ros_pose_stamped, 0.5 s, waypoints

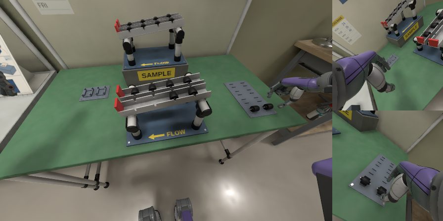R 397 -544 926, 0 1 -100, 100 1 0, 27, tips 15 17 124, 15 76 126, 6 43 74, -10 40 66. L 409 330 1097, 0 0 -100, -96 29 0, 46, tips 15 -16 124, 24 -77 125, 7 -77 126, -10 -40 66. Base. Head -11 52. Camera 168 -15 1277, 60 -12 -79, -20 -98 0
right_pose: {position: {x: 0.3974, y: -0.5440, z: 0.9256}, orientation: {x: -0.705, y: -0.710, z: -0.002, w: 0.005}}
right_gripper: {position: 0.0274}
right_thumb: {thumb_x: 0.0148, thumb_y: 0.0173, thumb_z: 0.1244}
right_index: {index_x: 0.0150, index_y: 0.0762, index_z: 0.1258}
right_middle: {middle_x: 0.0061, middle_y: 0.0432, middle_z: 0.0742}
right_ring: {ring_x: -0.0100, ring_y: 0.0404, ring_z: 0.0660}
left_pose: {position: {x: 0.4092, y: 0.3296, z: 1.0973}, orientation: {x: 0.596, y: -0.803, z: 0.002, w: 0.001}}
left_gripper: {position: 0.0455}
left_thumb: {thumb_x: 0.0148, thumb_y: -0.0163, thumb_z: 0.1245}
left_index: {index_x: 0.0239, index_y: -0.0766, index_z: 0.1254}
left_middle: {middle_x: 0.0066, middle_y: -0.0770, middle_z: 0.1255}
left_ring: {ring_x: -0.0099, ring_y: -0.0400, ring_z: 0.0659}
base: {forward: 0.0000, left: 0.0000, turn_left: 0.000}
head: {pan: -0.199, tilt: 0.913}

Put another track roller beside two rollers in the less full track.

right_pose: {position: {x: 0.3974, y: -0.5493, z: 0.9165}, orientation: {x: -0.707, y: -0.708, z: 0.000, w: 0.002}}
right_gripper: {position: 0.0255}
right_thumb: {thumb_x: 0.0149, thumb_y: 0.0198, thumb_z: 0.1244}
right_index: {index_x: 0.0150, index_y: 0.0732, index_z: 0.1258}
right_middle: {middle_x: 0.0061, middle_y: 0.0436, middle_z: 0.0738}
right_ring: {ring_x: -0.0100, ring_y: 0.0406, ring_z: 0.0652}
left_pose: {position: {x: 0.4094, y: 0.3295, z: 1.0971}, orientation: {x: 0.601, y: -0.799, z: 0.001, w: 0.004}}
left_gripper: {position: 0.0459}
left_thumb: {thumb_x: 0.0149, thumb_y: -0.0156, thumb_z: 0.1245}
left_index: {index_x: 0.0238, index_y: -0.0760, index_z: 0.1254}
left_middle: {middle_x: 0.0066, middle_y: -0.0764, middle_z: 0.1255}
left_ring: {ring_x: -0.0099, ring_y: -0.0401, ring_z: 0.0658}
base: {forward: 0.0003, left: 0.0003, turn_left: 0.000}
head: {pan: -0.201, tilt: 0.913}
